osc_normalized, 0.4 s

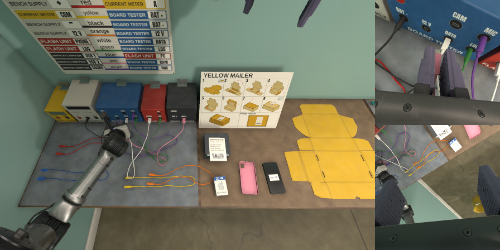R 613 25 643, 0 0 -100, 0 -100 0, 94. L 428 486 122, 62 59 -52, 68 -73 -1, 11. Base. Camera 219 28 823, 43 21 -88, 43 -90 0

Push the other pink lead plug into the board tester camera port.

[0.000, 0.000, 0.000, 0.000, 0.000, 0.000, -1.00, 0.141, 0.057, -0.015, 0.003, 0.011, -0.400, 1.00, 0.000, 0.000, 0.000]
